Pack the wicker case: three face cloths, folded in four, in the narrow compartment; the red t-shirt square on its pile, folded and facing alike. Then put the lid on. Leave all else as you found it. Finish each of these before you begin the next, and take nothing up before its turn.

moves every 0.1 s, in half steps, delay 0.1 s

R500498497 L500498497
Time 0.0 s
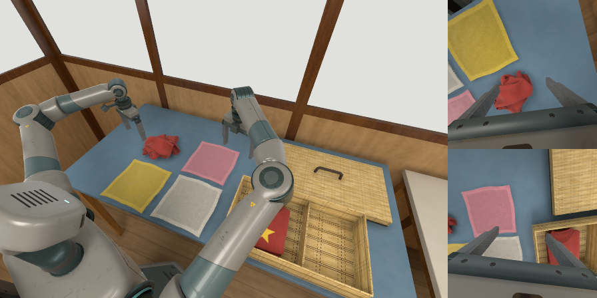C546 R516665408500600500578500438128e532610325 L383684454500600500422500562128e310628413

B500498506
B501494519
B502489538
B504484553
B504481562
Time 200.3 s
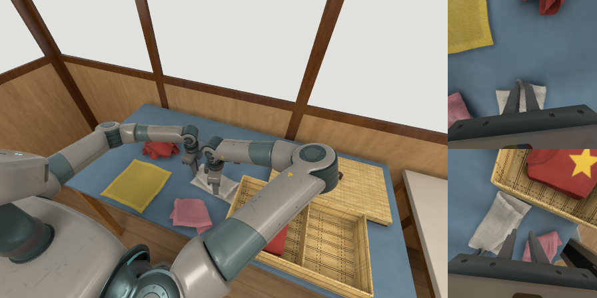C546 R492697377500600501488501401033e555597329 L463719418500600500538500593013e378648413

hold
hold
L498504497500500500494
L498504497500500500494
hold
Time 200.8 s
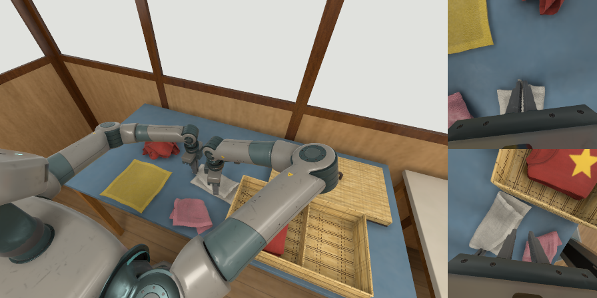C546 R492697377500600501488500401033e555597329 L463719418500600500538500593005e378648412

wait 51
R497498500 L498498501
R496500501 L501490504500504500500
L504476512500508500500
R493500500 L506462518500512500500
R491500502 L510450523500516500500
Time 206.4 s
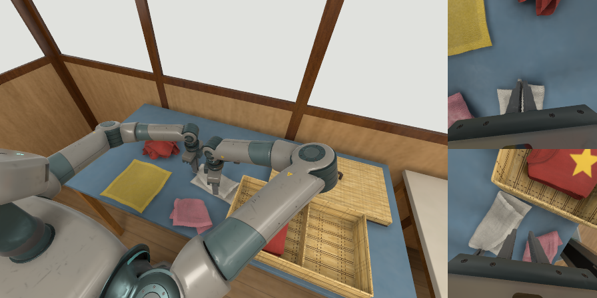C546 R492697377500600500488500401033e555597329 L464716420500600499541500591005e379646413

R490500500 L511444524502518499500
R488502501 L512444529502520499500e519458505
R488502501 L510446530501522502500
R487502503 L512454529500524500500
R485504504 L511462527500524500500
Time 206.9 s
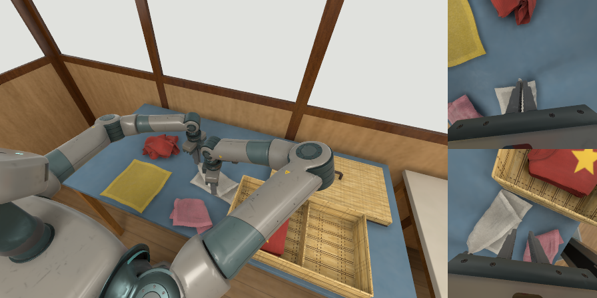C546 R490698378500600500488500401033e553598331 L466705426500600500554500584005e382638414

R483504508500502500500 L511472527502526499500
R477506513500504500500 L508478527502528499500
R470510520500506500500 L509484528502534499500
R464514525500508500500 L508486530500538500500
R457516533500510500500 L509488531500542500500
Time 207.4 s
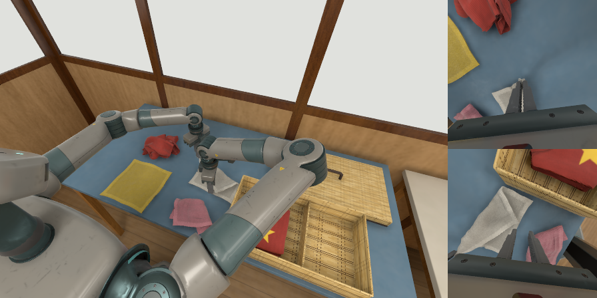C546 R485700381500600500485500401033e549599336 L469700432500600500572500570005e385634414

R452518537500512500500 L506488531500546500500
R447518543502514499500 L506488531502548499500
R446520544502516499500 L506488531502550499500
R445522547502516499500e446520551 L506490531502548499500
R447522546501516502497e444518548 L505490529502548499500
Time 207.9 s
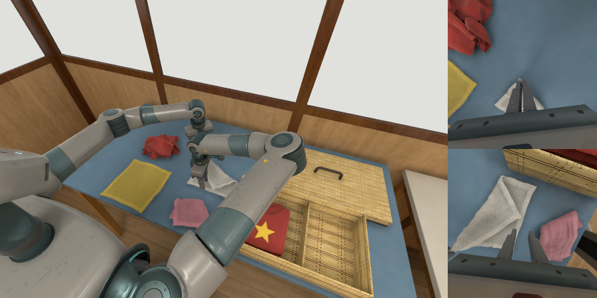C546 R476704389500600500476500403033e542602345 L470699438500600500590500544005e388632413

R449520545501516502500e446518544 L505492526500544500500
R453518541501514502500e454524538 L503492523501542502500
R458514537500512500500 L503494520501536502500
R464514532502510499500 L502494516502532499500
R473512524502508499500 L501496512502524499500
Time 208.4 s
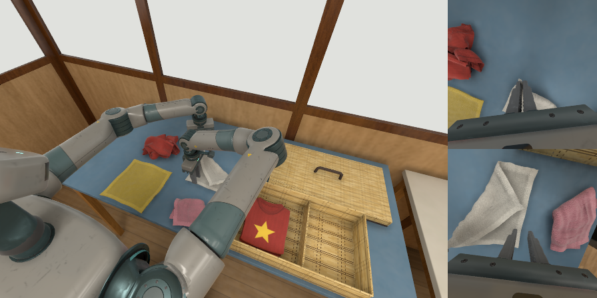C546 R465709399500600500465500406030e529607355 L472697444500600500599500513005e392630412

R481506515503506500500 L500496507502516499500
R489502509
hold
L499496498
hold
hold
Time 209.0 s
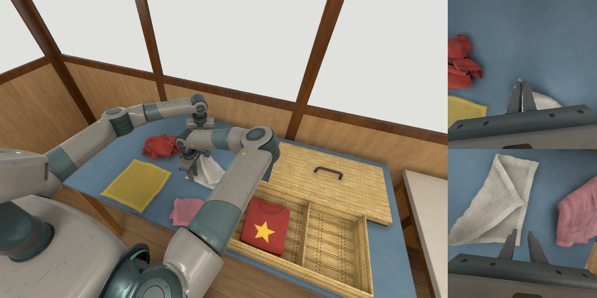C546 R463710402500600501463501407030e527608357 L472697445500600500600500505005e393630412

hold
R504498495 L500506500
R510498493 L502516503500498500500
R520498490 L506532508498494501500
R529498488 L509544511500492500500
R539498485 L511552511500490500500
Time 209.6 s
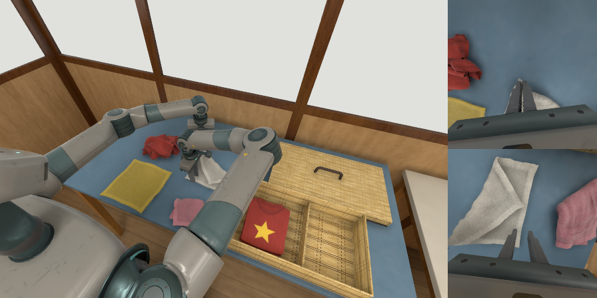C546 R466710400500600501463501407030e529608355 L473702447500600500600500508005e395632411

R548498483 L511552511500490500500
R555498480 L509542511500492500500
R560498476 L506532508500494500510
R565498476e543494464 L504518505
R567498476e544496461 L501506502502498499516e512500496
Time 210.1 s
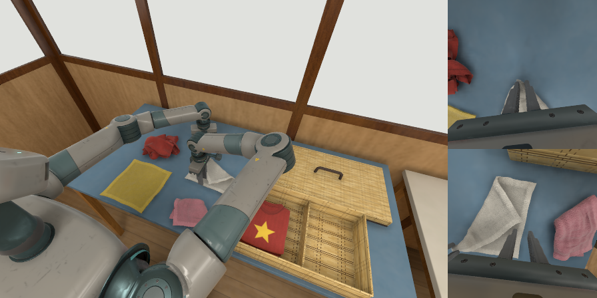C546 R477710397500600501463501407030e539607348 L475711450500600499599500514015e400637409

R569498475 L499500498
R568498473
R568498473 L498486497500498500500
R565498476 L499476498500494500500
R561498478 L499460498500490500500
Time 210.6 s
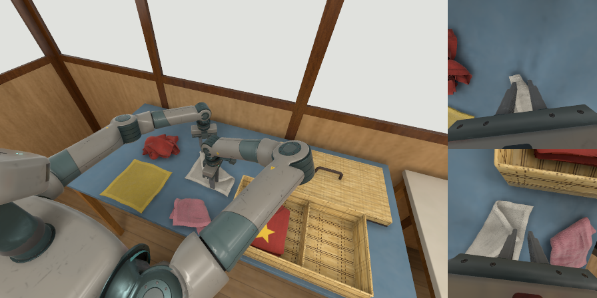C546 R492710391500600501463501407030e549606338 L475709450500600500599500515030e400635409

R555498480 L496452498500486500500
R547498482 L496452498500482500500
R539498485 L496460498500480500500
R529498488e510500487 L495476494500476500500
R520498493 L492490486500474500500
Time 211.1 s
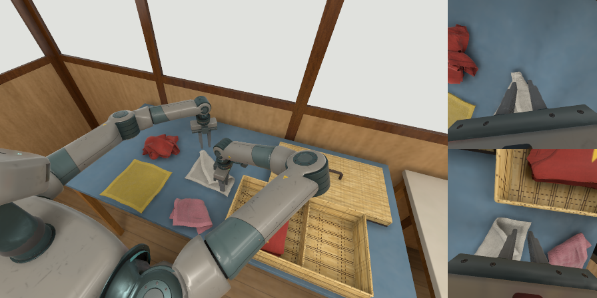C546 R502710388500600501463501407030e555607331 L475701450500600500596500528030e399631410

R509498495 L486500475500470500500
L479506463500468500500
L473510452500464500500
L469510443500460500500
L467512434500456500500
